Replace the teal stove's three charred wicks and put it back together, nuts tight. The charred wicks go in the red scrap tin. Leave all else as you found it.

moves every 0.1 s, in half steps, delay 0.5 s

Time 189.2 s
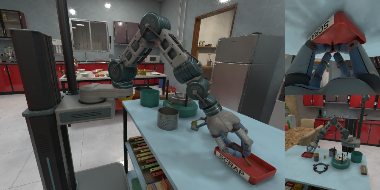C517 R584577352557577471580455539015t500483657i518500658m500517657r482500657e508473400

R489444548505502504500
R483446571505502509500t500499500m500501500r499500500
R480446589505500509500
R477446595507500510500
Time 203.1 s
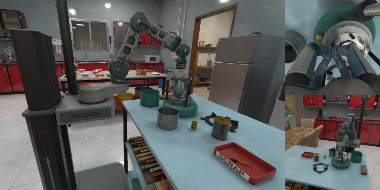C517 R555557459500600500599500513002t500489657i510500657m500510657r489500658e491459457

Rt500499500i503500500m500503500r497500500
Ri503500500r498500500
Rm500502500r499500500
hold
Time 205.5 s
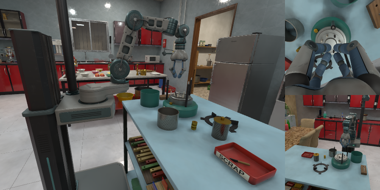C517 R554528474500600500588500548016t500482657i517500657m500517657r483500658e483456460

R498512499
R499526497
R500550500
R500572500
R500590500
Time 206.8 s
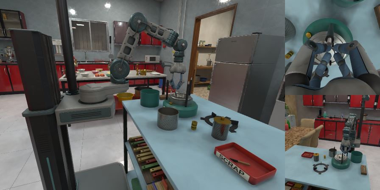C517 R554552475500600500586500550016t500482657i517500657m500517657r483500658e490459462

Rt500504500i496500500m500495500r505500500
hold
Rt500504500i496500500m500495500r505500500
Rt500504500i495500500m500495500r505500500
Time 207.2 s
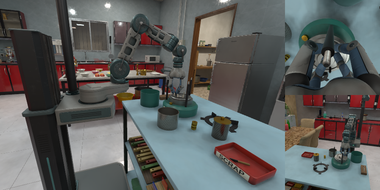C517 R554557475500600500586500550016t500482657i517500657m500517657r483500658e491459462

Rt500504500m500495500r506500500
Rt500501500i499500499m500499499r502500499
Rt500504497i492500495m500491495r509500495
Rt500509494i484500490m500484490r517500489
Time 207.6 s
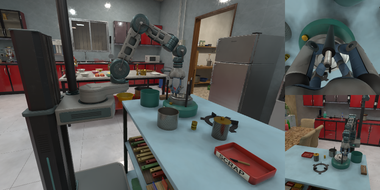C517 R554557475500600500586500551008t500486657i514500657m500513657r487500658e491459462

Rt500513492i479500487m500479487r522500486
Rr520500487
hold
Rt500511494
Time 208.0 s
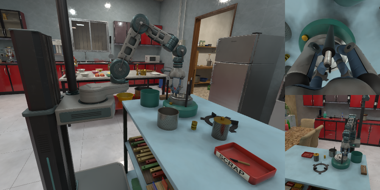C517 R554557475500600500586500551006t500487658i513500658m500512658r488500659e491459462

hold
hold
R500488500
R500474500
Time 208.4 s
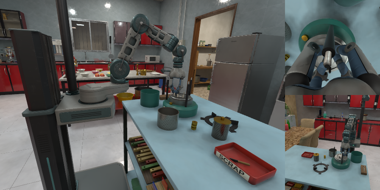C517 R554557475500600500586500551002t500489656i511500657m500510657r490500657e491459462

R500450500
R500430500
R500412500
R500408496
R499422482498502499500
R499444464497502497500
R496462435497502492500e469490486
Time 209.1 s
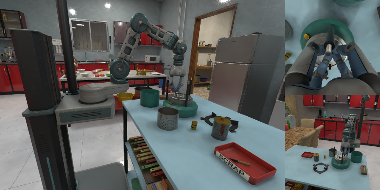C517 R554550475500600500586500551002t500489656i511500657m500510657r490500657e488458461

R497474409494504489500
R497484394491506485500
R502490389491506485500
R507498387492506483500
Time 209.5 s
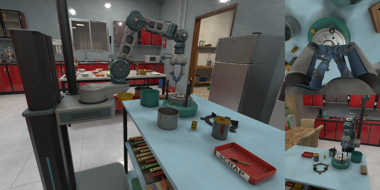C517 R554533473501600499586499550002t500489656i511500657m500510657r490500657e483456459

R511506387492506483500
R517514389490506483500
R522522393489506484500
R525532395492506483500
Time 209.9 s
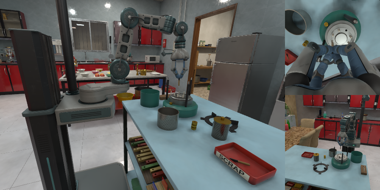C517 R554528454510599495588493548002t500489656i511500657m500510657r490500657e475453454

R529538397492506483500
R533544401494504484500
R535548406494504484500
R537552407494506484500
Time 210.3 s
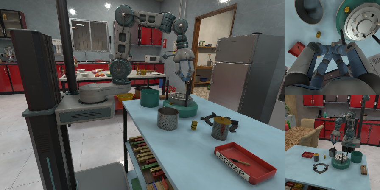C517 R557529430522597489588485545002t500489656i511500657m500510657r490500657e474453448

R537552407493506481500
R535552406493504481500
R535552406495504482500
R537552407495504482500
